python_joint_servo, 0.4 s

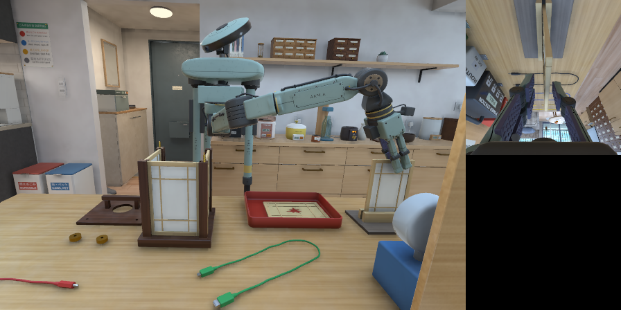R joints -15 102 -79 64 104 -78 163, 627 578 991, -7 47 -88, -99 -15 0, 28. Torso joints 612. Base. Camera 1322 183 1159, -97 -10 -24, -11 99 3
arm.servo_j([-0.269, 1.775, -1.375, 1.112, 1.816, -1.364, 2.841])
arm.gripper.move(0.028)
torso.move(0.612)
base.move(0.000, 0.000, 0.000)

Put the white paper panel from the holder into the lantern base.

arm.gripper.move(0.000)
